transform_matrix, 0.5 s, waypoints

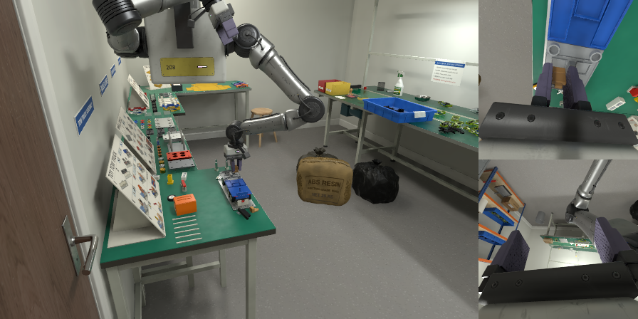R 207 166 647, 16 43 -89, -95 -16 -25, 94. L 94 183 98, 0 0 -100, 24 -97 0, 19. Base. Camera 1332 155 674, -92 3 -40, 4 100 -1
right matrix: 0.252 -0.955 0.159 0.207 -0.889 -0.163 0.428 0.166 -0.382 -0.249 -0.890 0.647; gripper: 0.094
left matrix: 0.971 0.240 -0.001 0.094 0.240 -0.971 0.000 0.183 -0.001 -0.001 -1.000 0.098; gripper: 0.019
base: 0.000 0.000 0.000

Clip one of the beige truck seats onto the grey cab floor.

left matrix: 0.969 0.248 -0.006 0.094 0.248 -0.969 -0.007 0.182 -0.007 0.005 -1.000 0.083; gripper: 0.000
